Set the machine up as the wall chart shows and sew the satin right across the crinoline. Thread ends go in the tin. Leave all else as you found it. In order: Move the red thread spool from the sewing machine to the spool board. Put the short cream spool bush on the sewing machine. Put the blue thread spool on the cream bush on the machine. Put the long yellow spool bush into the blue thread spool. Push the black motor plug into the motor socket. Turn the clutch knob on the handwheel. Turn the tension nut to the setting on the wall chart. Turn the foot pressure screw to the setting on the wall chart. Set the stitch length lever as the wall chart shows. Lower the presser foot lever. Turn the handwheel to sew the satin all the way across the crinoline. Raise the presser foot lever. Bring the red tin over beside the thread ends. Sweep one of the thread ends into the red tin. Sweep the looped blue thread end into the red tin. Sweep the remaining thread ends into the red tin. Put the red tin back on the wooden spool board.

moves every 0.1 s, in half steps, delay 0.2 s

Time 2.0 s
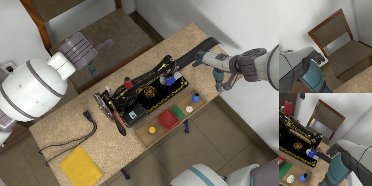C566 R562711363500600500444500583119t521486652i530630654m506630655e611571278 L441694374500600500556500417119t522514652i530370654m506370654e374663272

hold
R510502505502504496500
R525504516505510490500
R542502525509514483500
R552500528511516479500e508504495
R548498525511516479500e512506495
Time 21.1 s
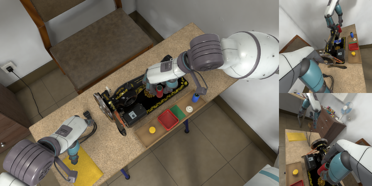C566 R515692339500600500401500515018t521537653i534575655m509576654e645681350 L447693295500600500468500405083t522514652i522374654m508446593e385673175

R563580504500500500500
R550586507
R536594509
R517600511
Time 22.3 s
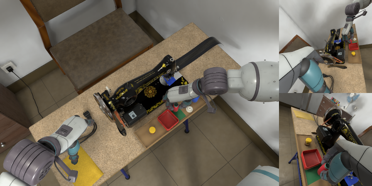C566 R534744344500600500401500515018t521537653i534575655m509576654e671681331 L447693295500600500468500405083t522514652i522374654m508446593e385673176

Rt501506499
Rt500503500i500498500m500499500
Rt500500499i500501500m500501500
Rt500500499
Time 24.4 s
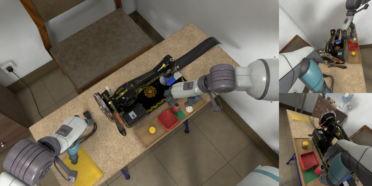C566 R538733344500600500403500525041t522527653i534588655m509589654e676674328 L447693295500600500468500405083t522514652i522374654m508446593e385673176

R546524507500530500500
R531548509500520500500
R516556503500512500500
R506550496
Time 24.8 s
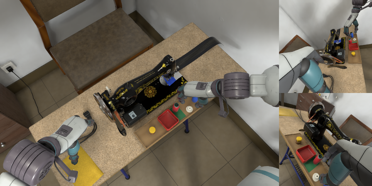C566 R549735344500600500412500548041t522527653i534588655m509589654e685664318 L447693295500600500468500405083t522514652i522374654m508446593e385673176

R501532494
R499512497
hold
hold
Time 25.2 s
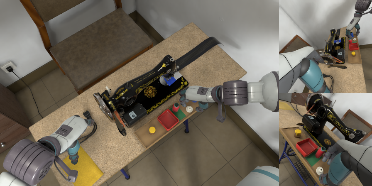C566 R551745344500600500415500553041t522527653i534588655m509589654e685664318 L447693295500600500468500405083t522514652i522374654m508446593e385673176

R496512500500506500500i500498500
R494526499500510500500t500504500i500495500m500496500
R497530496500508500500i500494499
R499526497t500504500m500496500
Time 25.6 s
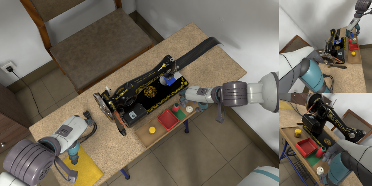C566 R551746344500600500416500554041t521527653i534588655m509589654e684665319 L447693295500600500468500405083t522514652i522374654m508446593e385673176

R499514497t500503500i500498500m500497500
Rt499500500i500501500m501500500
R500502500t500504500i500498500m500498500
Rt500506499i500496499m500497499
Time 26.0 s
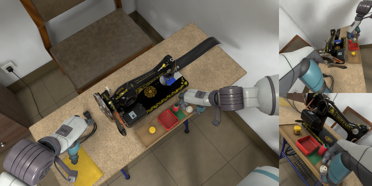C566 R550751344500600500418500557031t521531653i534582654m509584654e683668320 L447693295500600500468500405083t522514652i522374654m508446593e385673176

hold
Rt501506499m500497499
Rt500499501i500501501m500500501
Rt500502501i500498501m500497501
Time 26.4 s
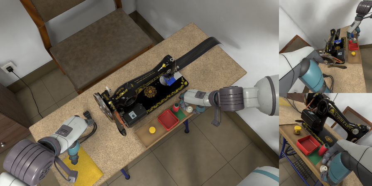C566 R550751344500600500418500557025t521535652i534579654m509581654e683668320 L447693295500600500468500405083t522514652i522374654m508446593e385673176

Rt500502501m500497501
Rt500504500i500496500m500495500
Rt500505500i500495500m500495500
Rt500506500i500495500m500495500
Ri500495500m500495500
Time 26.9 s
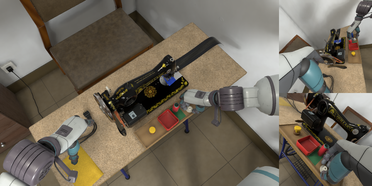C566 R550751343500600500418500557020t521537653i534577655m509577654e683668320 L447693295500600500468500405083t522514652i522374654m508446593e385673176

R499506502t500507499i500495500m500495500
Rt500508499i500495500m500495500
Rt500508499i500495500m500495500
Ri500495500m500495500
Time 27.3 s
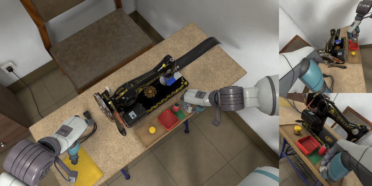C566 R550751343500600500418500557011t521539654i534571655m509571654e683668320 L447693295500600500468500405083t522514652i522374654m508446593e385673176

Rt501505498i499499499m500499499
Rt501508497i499498498m500498498
R499506502500500500500t501512496i499498498m499497497
Rt501511497
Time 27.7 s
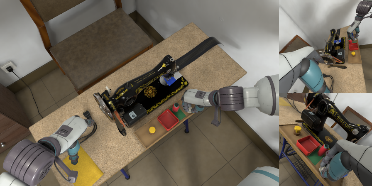C566 R550751343500600500418500557005t521542654i534567655m509568655e683668320 L447693295500600500468500405083t522514652i522374654m508446593e385673176

Ri499496499
R500504500
hold
hold
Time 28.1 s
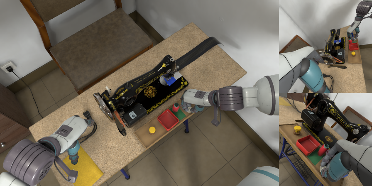C566 R550751344500600500418500557004t521544653i534568654m508568654e683668321 L447693295500600500468500405083t522514652i522374654m508446593e385673176

R502506501
hold
hold
hold
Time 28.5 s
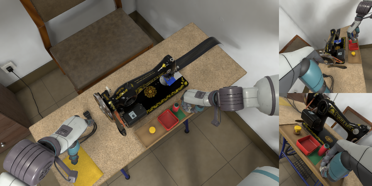C566 R550751344500600500418500557003t521544653i534568654m508568654e683668321 L447693295500600500468500405083t522514652i522374654m508446593e385673176

hold
R500500500
R501480503500498500500
R500458504500494500500
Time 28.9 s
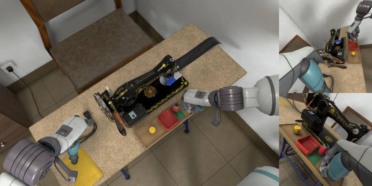C566 R550751344500600500418500557003t521544653i534568654m508568654e683668320 L447693295500600500468500405083t522514652i522374654m508446593e385673176

R499438502500482500500
R499428497500470500500
R498424499500464500500
R494426499500462500500
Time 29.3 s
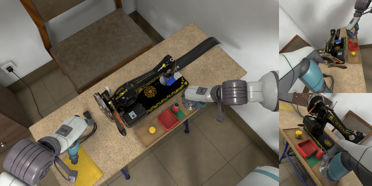C566 R550741344500600500413500549003t521544653i534568655m508568654e684665319 L447693295500600500468500405083t522514652i522374654m508446593e385673176

R481422502498462499500
R463420502498464499500t500508498i499495498
R442420500497468501500
R425424499497472501500e428566578
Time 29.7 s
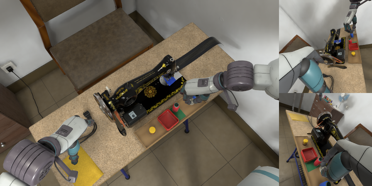C566 R548724344500600501403500523003t521544653i534568655m508568654e685662318 L447693295500600500468500405083t522514652i522374654m508446593e385673176

R417428497498474499500e408568588
R409422495500474500500
R411426496500476500500
R414432498499476497500
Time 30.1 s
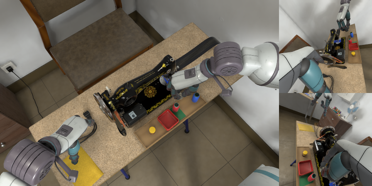C566 R532708343499600500400499502003t521544653i534567654m508568654e671675333 L447693295500600500468500405083t522514652i522374654m508446593e385673176

R412438502498476499500
R407448508500476500500
R401464516500476500500
R396478525502478501500
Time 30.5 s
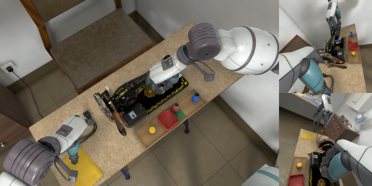C566 R513694344500600499401500484003t521544653i534567654m508568654e644685350 L447693295500600500468500405083t522514652i522374654m508446593e385673176

R398490530502480501500e382504531
R407498530500482500500
R433506523502486501500
R460510514502492501500
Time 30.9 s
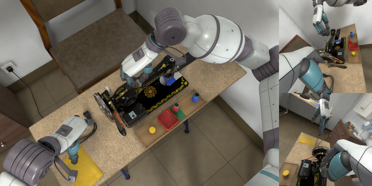C566 R491689349500600499405500467003t521544653i534567654m508568654e616687360 L447693295500600500468500405083t522514652i522374654m508446593e385673176

R483508507502496501500
R495504502
R499502502
R500502500
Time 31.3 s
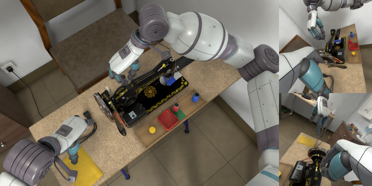C566 R483691352501600500408500462003t521544653i534567654m508568654e604688362 L447693295500600500468500405083t522514652i522374654m508446593e385673176

hold
hold
R500500500
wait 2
R500500500507500495500
R500502500512500488500
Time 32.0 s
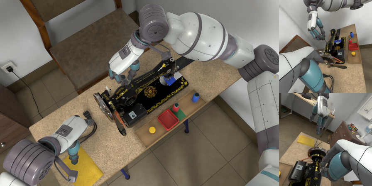C566 R483691352500600500408500462003t521544653i534567654m508568654e604689362 L447693295500600500468500405083t522514652i522374654m508446593e385673176

R501502498510500489500t499509497
R501504498
R500508500503500499500
R501510503
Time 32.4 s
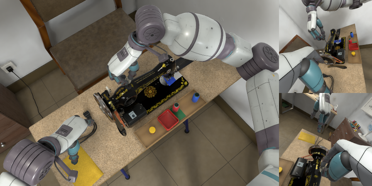C566 R483691352506600506408508462003t521544653i534567654m508568654e601686362 L447693295500600500468500405083t522514652i522374654m508446593e385673176

R502510501
R500508500
R498506499
R500502500
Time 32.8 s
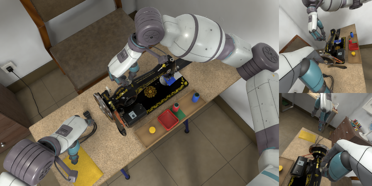C566 R483693353507600507408509462003t520544653i534567654m508569654e602687362 L447693295500600500468500405083t522514652i522374654m508446593e385673176

hold
hold
R500512500
R500526500
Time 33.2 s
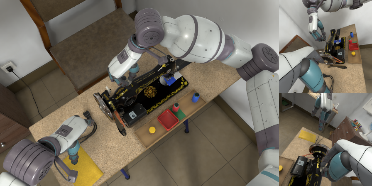C566 R483694353507600507408509462003t520544653i534567654m508569654e602687362 L447693295500600500468500405083t522514652i522374654m508446593e385673176

R500534500t501509498
R500532500
R500530500
R500526500e508506497
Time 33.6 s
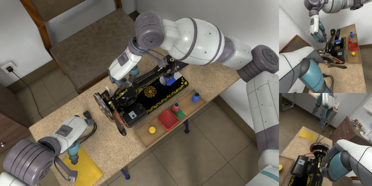C566 R483699353507600507408509462003t520544653i534567654m508569654e603690361 L447693295500600500468500405083t522514652i522374654m508446593e385673176

R500518500
hold
hold
hold
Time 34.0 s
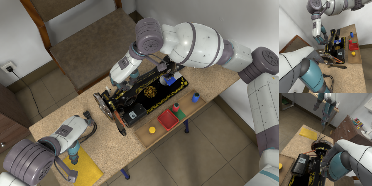C566 R483704353507600507408509462003t520544653i534567654m508569654e604691361 L447693295500600500468500405083t522514652i522374654m508446593e385673176

Rt501504498i499498499m500498499
Rt500501500i500500501m500499500
Rt500499500i500501500m500501500
hold
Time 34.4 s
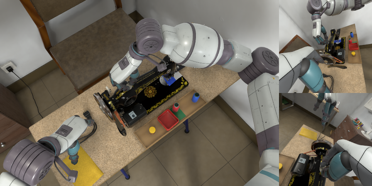C566 R483704353507600507408509462003t520544653i534567654m508569654e604691361 L447693295500600500468500405083t522514652i522374654m508446593e385673176

Rt500499500i500501499m500502500
Ri500502500
Rt500495500i500506500m500506500
Rt501493500i500511500m500510500
